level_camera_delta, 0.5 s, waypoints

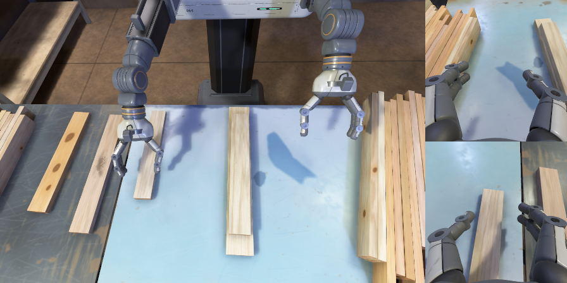R -234 589 241, -3 71 -70, -99 -12 -8, 77, tips 0 -47 146, 12 46 147, -12 46 147. L 267 499 297, -3 68 -73, -99 10 13, 95, tips 0 57 146, 12 -55 147, -12 -55 146. Camera 637, -4 87 48, 100 5 0

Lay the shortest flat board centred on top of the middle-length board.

R515498581504500500501t500500500i500500500m500500500 L500500500500500500501t500500500i500500500m500500501
